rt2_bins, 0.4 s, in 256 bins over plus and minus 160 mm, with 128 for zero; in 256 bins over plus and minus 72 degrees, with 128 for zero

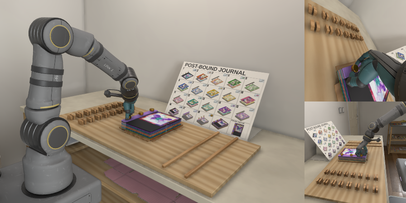R 447 62 888, -2 -1 -100, 83 56 -2, 14, tips 15 21 90, 14 58 92, 6 37 62. Base. Camera -265 -634 1254, 75 60 -28, 64 -77 5

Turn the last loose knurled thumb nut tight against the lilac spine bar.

0 128 130 128 128 127 209 211 128 128 128 128 128 128 128 128 128 128 128 128
